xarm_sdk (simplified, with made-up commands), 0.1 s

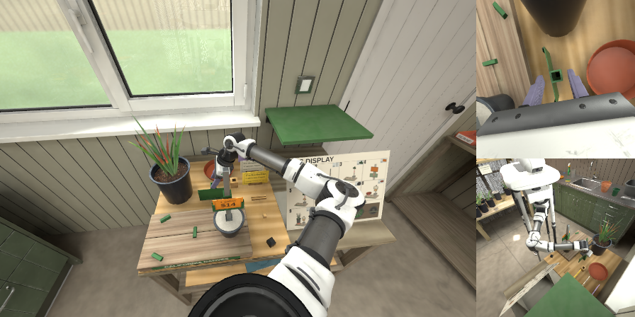R 707 193 120, -11 41 -91, 96 27 0, 46. Base. Head 9 42. Camera 253 13 682, 73 12 -67, 16 -99 0
arm.set_servo_cartesian([707.1, 193.5, 119.9, 180.0, -25.0, 105.5])
arm.set_gripper_position(355)
base.move(0.0, 0.0, 0.0)
head.move(9.1, 42.0)

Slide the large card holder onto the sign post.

arm.set_servo_cartesian([706.5, 193.3, 117.6, 179.9, -25.0, 105.5])
